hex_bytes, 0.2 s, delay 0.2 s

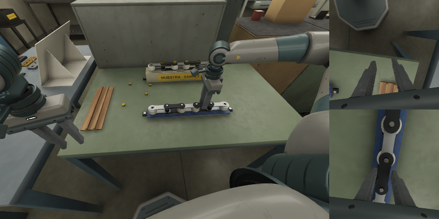R 200 472 453, 1 100 -1, -7 1 100, 35. L -292 367 186, 0 100 0, -93 0 -36, 38. Camera 533, 0 75 66, 100 0 0

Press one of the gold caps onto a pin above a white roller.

97696874D8087FF659B928057FA7FD800800800B30
